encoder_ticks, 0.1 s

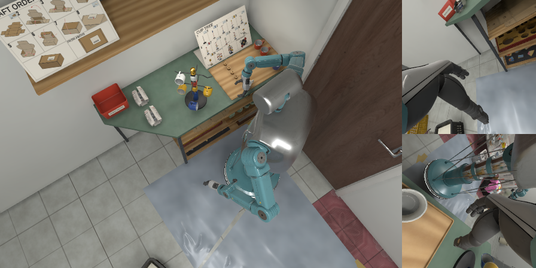R joints -2 59 -15 117 81 -71 -121, 329 -285 892, 52 13 -85, -66 69 -29, 69, tips 15 5 125, 24 88 125, 7 89 125. L joints -46 33 1 108 6 -21 27, 189 360 734, 0 0 -100, -100 0 0, 96, tips 15 12 123, 21 -106 124, 4 -106 125. Torso joints 390. Base. Camera 57 673 2586, 19 -31 -93, -89 -46 -3
2027,2723,1873,3383,2969,1243,669,69,15,5,125,24,88,125,7,89,125,1523,2422,2056,3281,2121,1809,2353,96,15,12,123,21,-106,124,4,-106,125,390,0,0,2048

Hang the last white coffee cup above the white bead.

2019,2779,1909,3275,3111,1175,583,68,15,5,125,24,88,125,7,89,125,1524,2422,2056,3281,2121,1809,2353,96,15,12,123,21,-106,124,4,-106,125,390,0,0,2048
